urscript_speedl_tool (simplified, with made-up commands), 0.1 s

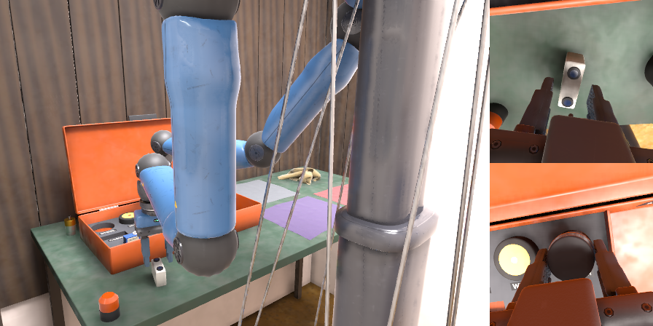R -295 404 1111, -24 93 28, 76 0 65, 55. L -209 433 789, 0 100 -1, 91 0 40, 44. Base. Camera 492, 0 24 97, 100 -1 0

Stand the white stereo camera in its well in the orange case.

right: speedl(in_tool([-0.011, -0.001, 0.021, 0.00, 0.00, 0.00]), a=5)
right: rq_move(133)
left: speedl(in_tool([0.002, -0.001, 0.071, 0.00, 0.00, 0.00]), a=5)
left: rq_move(136)
set_base([0.000, 0.000, 0.00])
